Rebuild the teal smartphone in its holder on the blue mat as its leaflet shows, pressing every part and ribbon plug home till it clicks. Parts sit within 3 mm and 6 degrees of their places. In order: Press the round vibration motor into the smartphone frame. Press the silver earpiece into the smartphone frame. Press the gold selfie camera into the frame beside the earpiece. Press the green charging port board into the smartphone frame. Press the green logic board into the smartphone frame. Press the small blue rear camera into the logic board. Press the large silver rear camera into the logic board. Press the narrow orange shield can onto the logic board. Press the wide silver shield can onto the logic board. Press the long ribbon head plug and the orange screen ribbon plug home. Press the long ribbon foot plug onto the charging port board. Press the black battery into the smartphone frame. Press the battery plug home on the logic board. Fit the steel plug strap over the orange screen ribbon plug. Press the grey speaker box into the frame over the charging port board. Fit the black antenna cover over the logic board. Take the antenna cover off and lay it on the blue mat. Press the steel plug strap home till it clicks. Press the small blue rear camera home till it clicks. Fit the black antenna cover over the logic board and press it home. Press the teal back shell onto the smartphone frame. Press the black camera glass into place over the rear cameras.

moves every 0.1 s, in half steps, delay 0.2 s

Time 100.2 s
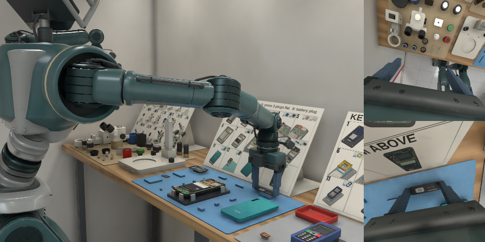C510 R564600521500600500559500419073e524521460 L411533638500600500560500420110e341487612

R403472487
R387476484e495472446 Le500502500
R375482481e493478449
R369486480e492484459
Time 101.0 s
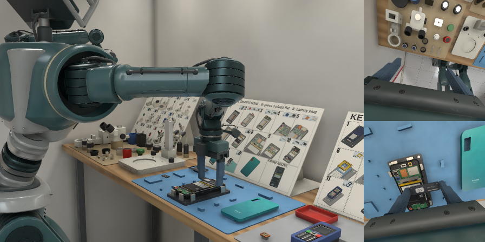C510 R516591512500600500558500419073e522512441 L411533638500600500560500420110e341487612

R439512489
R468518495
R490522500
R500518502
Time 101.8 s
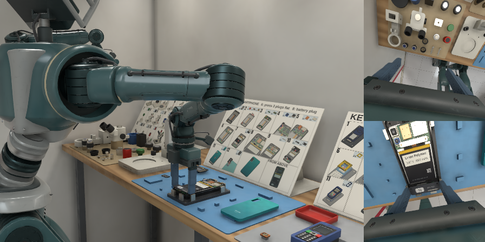C510 R502597510499600499558500419073e522515442 L411533638500600500560500420110e341487612

R500500500500500500510
R500500500500500500505
hold
hold
hold
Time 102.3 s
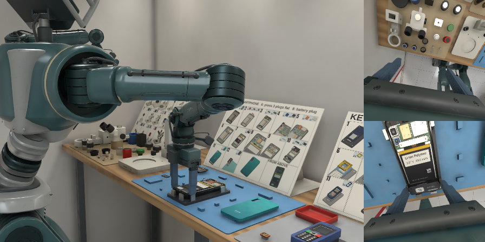C510 R502597510499600499558500419078e523515442 L411533638500600500560500420110e341487612

R500496500
R500492500
R500492500
R500494500500500498460
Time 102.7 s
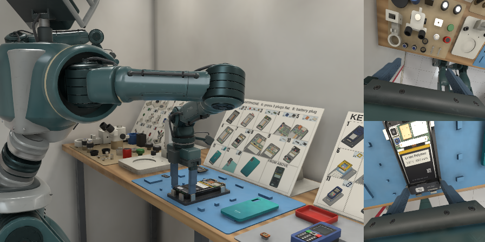C510 R502596510499600499558500419078e522514442 L411533638500600500560500420110e341487612

R500498500500500498460
R498500500500500500460
R498500500500500502468
R500502500
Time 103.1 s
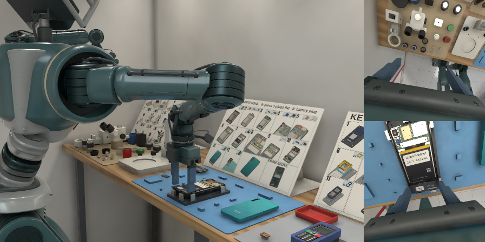C510 R501595510500600499558500419059e522514442 L411533638500600500560500420110e341487612

R502504500
R500506500
R500512500
R500518500
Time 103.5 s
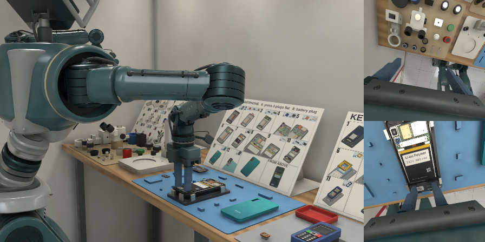C510 R501596510499600499558500419036e522514442 L411533638500600500560500420110e341487612

R500524500
R500530500
R500532498
hold
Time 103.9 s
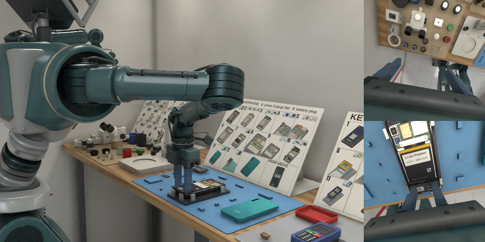C510 R501597510500600500558500419036e523515442 L411533637500600500560500420110e341487612

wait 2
R500520498
R500508498
R500496500500500500500
R502484502
